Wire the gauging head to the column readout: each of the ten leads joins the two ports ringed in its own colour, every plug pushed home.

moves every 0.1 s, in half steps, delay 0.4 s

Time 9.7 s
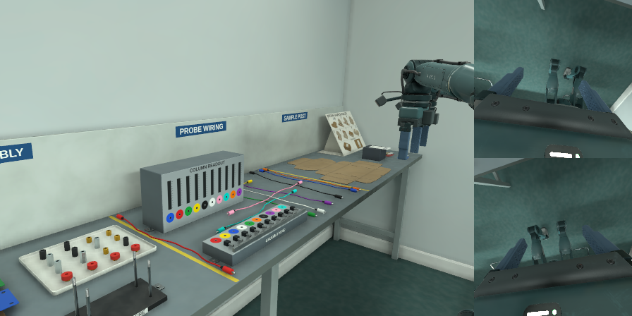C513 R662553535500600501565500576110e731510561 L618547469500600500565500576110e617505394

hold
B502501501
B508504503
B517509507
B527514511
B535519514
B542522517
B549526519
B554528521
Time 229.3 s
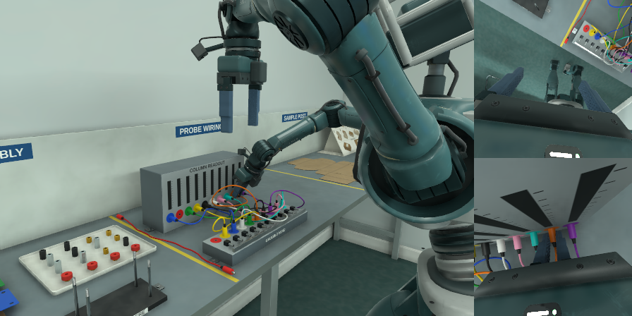C513 R500601543457583535564500577021e589525546 L503522411500600500544500590110e521480339

R522450482499500498494
R525426479499500496500
R525414479495498491500
R536406474490498486500e532448502
R551402467487496481500
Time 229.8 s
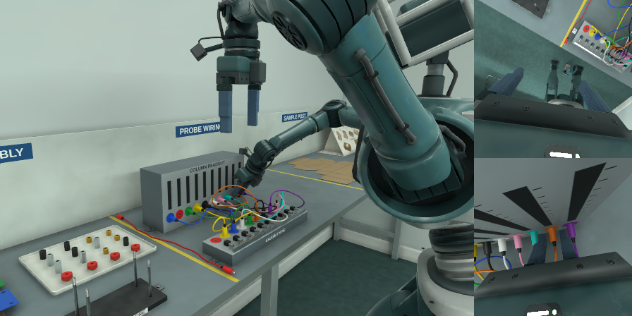C513 R502598542457583536564500577027e592523547 L503522411500600500544500590110e522480339

R566404459486496479500
R573410455486496479500
R576412452486496479500
R576410452486498479500
R576412452484498479500
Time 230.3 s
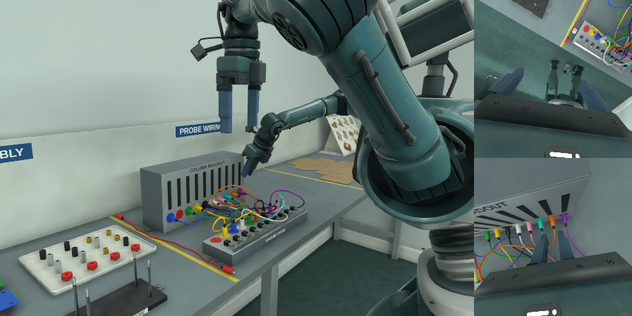C513 R512574534465589529563499578021e601511547 L503522411500600500544500590110e522480339

R576412452485496481500e531466494
R577410454485496481500
R576408452486496479500
R574410453486496479500
R571416456487498481500
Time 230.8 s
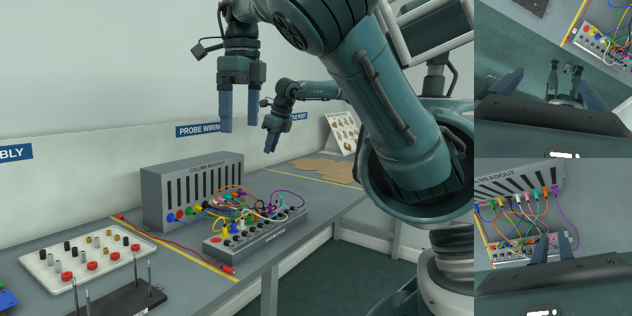C513 R532551522481597516560499580021e610504547 L503522411500600500544500590110e522480339

R558430463488498485500e515474488
R543450474491498488500
R521474486
R507490496
hold
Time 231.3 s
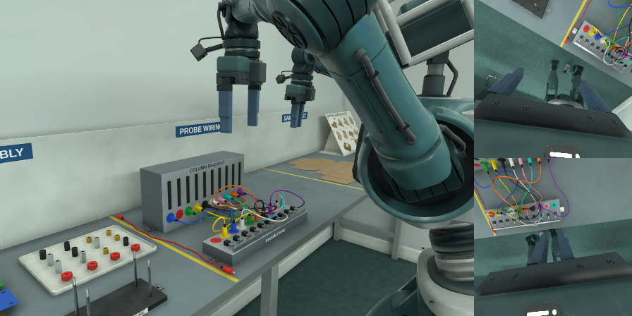C513 R552529510496600503557499582021e615496544 L503522411500600500544500590110e522480339

R500500500
hold
L498500501501500502500
L493502504501502504500
L484502509505504509500
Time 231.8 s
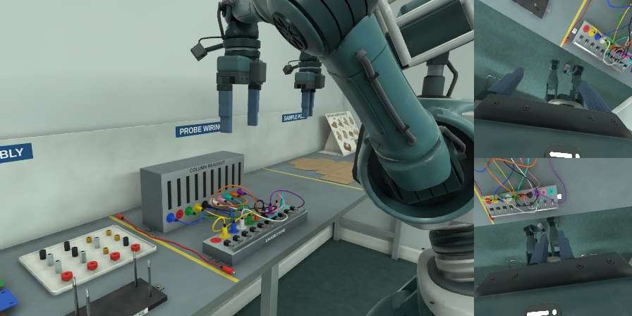C513 R556524508500600500556500583021e616495544 L503522411500600500544500590110e522480339

L475502513506506515500
L467502515509508518500e505496496
L460500519511512524500e507494496
L451496524510516530500e505496496
L443492528512520536500e503500495
L438486531512522542500e505498495
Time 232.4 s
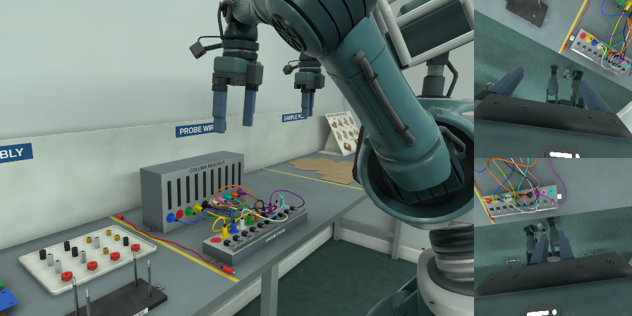C513 R556524508500600500556500583021e616495544 L499522413490599504547501588110e522480339

L435476534513526546500e507498494
L432466539510532551500e507498494
L435458543507538556500e506498492
L440448547505542563500e508498492
L450438551504546567500e510498491
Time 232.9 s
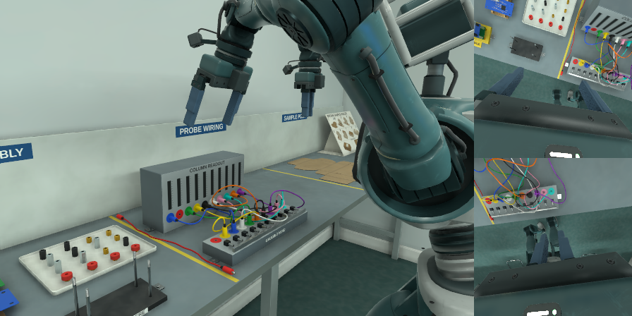C513 R556524508500600500556500583021e616495544 L484519421460590519561510578110e523479338

L463428556499552571500e510500491
L479422560493556574500e508498492
L501422564489558580500e508498492
L524424566485560583500e508498492
L547434566479564584500e508500492
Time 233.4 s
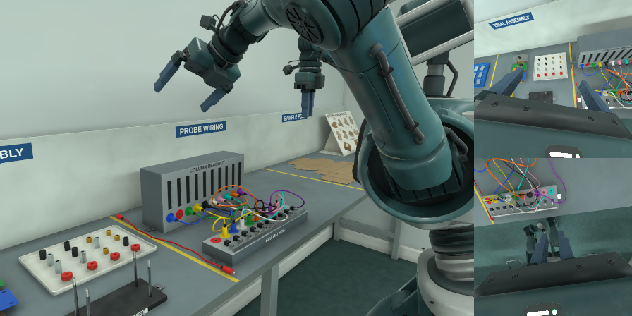C513 R556524508500600500556500583021e616495544 L470505434431557544572547551110e525479336

L569446564474566588500e509500489
L589464559471568591500e509500489
L605488550467570592500e508500490
L619510540463572593500e508500490
L626524530462574597500
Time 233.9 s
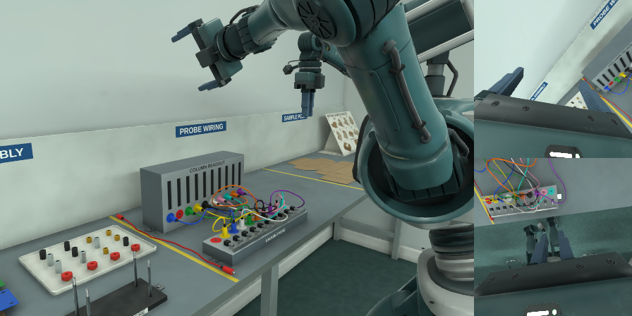C513 R556524508500600500556500583021e616495544 L478487451439515578533594506110e527478334

L621526517466576603500
L609526504471576607500
L594532489477576608500
L582544474479574605500e487512497
L563556458480574601500e491510498
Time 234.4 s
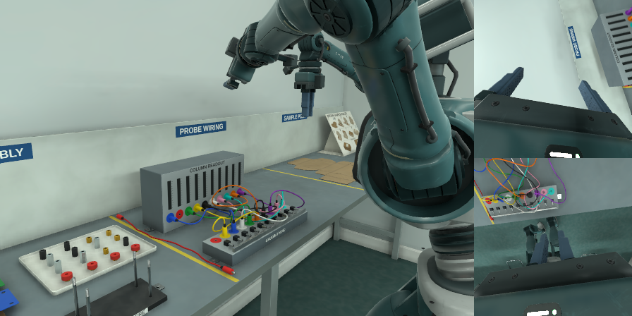C513 R556524508500600500556500583021e616495544 L508489460490513599443581484110e529478332

L546564448479574597500e492508500
L525568439479572591500e490510501
L508568431479570584500
L495566427477568577500
L480560425476566571500
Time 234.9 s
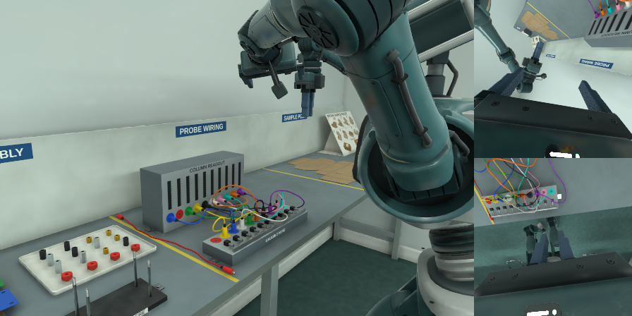C513 R556524508500600500556500583021e616495544 L527502452530543585405502532110e526481331

L469552423474560563500
L462544421472556557500
L456536423472554549500
L455528427472550543500
L456520431473542536500
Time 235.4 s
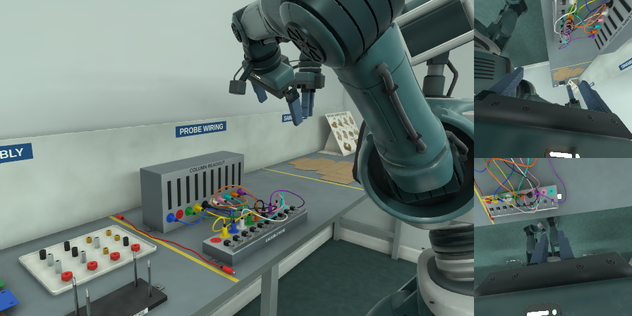C513 R556524508500600500556500583021e616495544 L524518433530580553456463582110e524484331

L460512436473536530500e492506502
L461506442473532524500e490506503
L465504449476528519500e495504504
L472502458479522516500e498502501
L478498465483518513500e498502501
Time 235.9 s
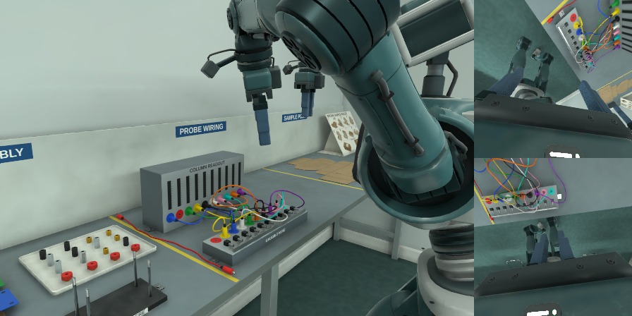C513 R556524508500600500556500583021e616495544 L513524414512597522506478597110e522486330

L482498472486514510500e498502501
L488498478489510505500
L492498488493504504500
hold
hold
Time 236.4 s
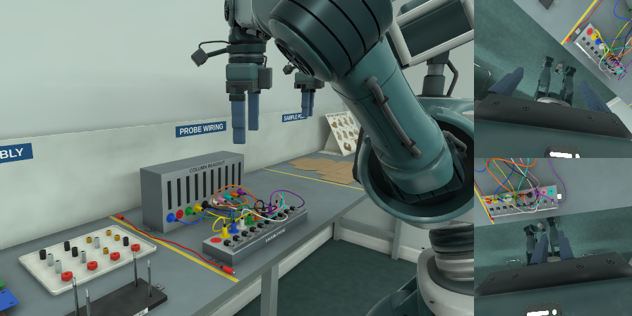C513 R556524508500600500556500583021e616495544 L506524403501600503527497596110e521487330

hold
B500502497
B501506490
B502510482
B503515475
B503520468
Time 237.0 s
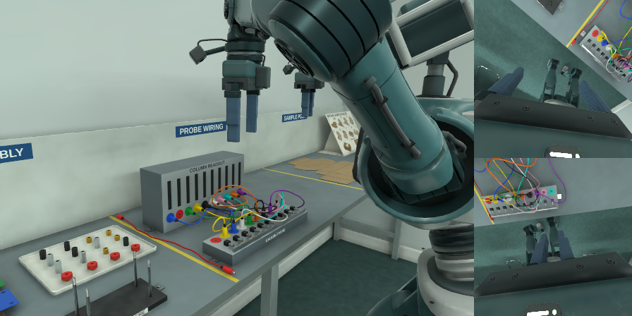C513 R556524508500600500556500583021e616495543 L505524402500600500529500596110e521487330

B504524461
B504528455
B505531449
B506533445
B507536441
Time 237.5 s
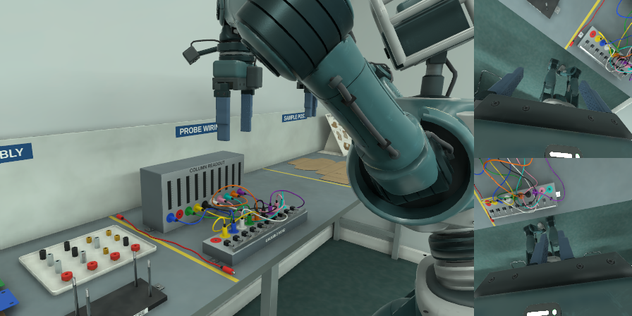C513 R559524506500600500563500578021e623495535 L500524405500600500537500593110e508487332

B507537439
B508538437
B508538437
B508539436
B507538437
